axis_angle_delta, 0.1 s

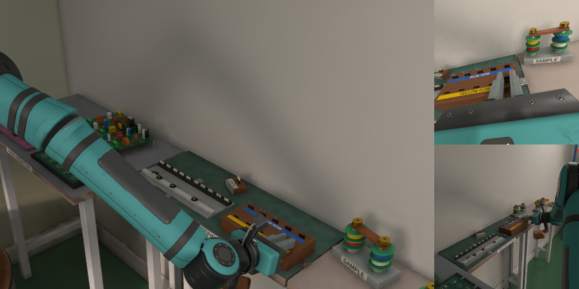R 1034 -99 59, 64 72 -25, 75 -66 0, 14. Base. Camera 960 -1019 764, -7 88 -46, 100 8 1

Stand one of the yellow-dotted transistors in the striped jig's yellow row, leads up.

position: 0.0 0.1 -0.5; rotation: -0.41 0.90 0.15 0.3; gripper: 0.9
base: 0.0 0.0 0.0
